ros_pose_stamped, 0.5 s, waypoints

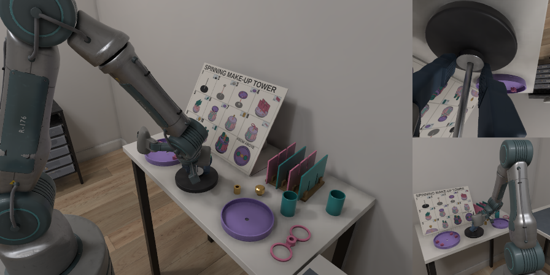R 477 31 840, 32 53 -79, -79 60 9, 42. Base. Camera 98 -618 1370, 49 72 -49, 82 -57 -2
pose: {position: {x: 0.4767, y: 0.0313, z: 0.8400}, orientation: {x: -0.408, y: 0.852, z: 0.181, w: 0.273}}
gripper: {position: 0.0424}
base: {forward: 0.0000, left: 0.0000, turn_left: 0.000}

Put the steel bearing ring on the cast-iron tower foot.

pose: {position: {x: 0.4766, y: 0.0313, z: 0.8311}, orientation: {x: -0.412, y: 0.852, z: 0.177, w: 0.272}}
gripper: {position: 0.0543}
base: {forward: 0.0001, left: 0.0001, turn_left: 0.000}
